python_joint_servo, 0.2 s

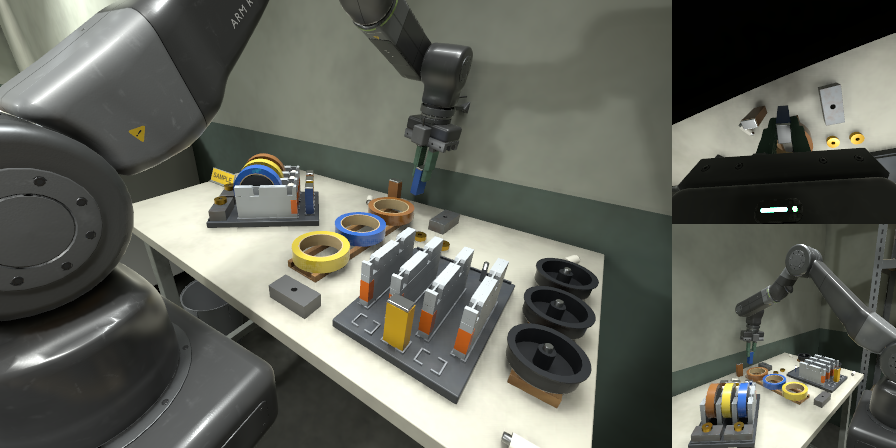R joints 4 58 55 7 65 16, 713 -85 100, 5 11 -99, -38 -92 -12, 17. Torso joints 463. Base. Camera 21 -290 331, 75 47 -46, 54 -84 1
arm.servo_j([0.070, 1.006, 0.961, 0.127, 1.135, 0.272])
arm.gripper.move(0.017)
torso.move(0.463)
base.move(0.000, 0.000, 0.000)

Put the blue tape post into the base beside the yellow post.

arm.servo_j([0.078, 0.896, 1.084, 0.112, 1.121, 0.380])
arm.gripper.move(0.000)
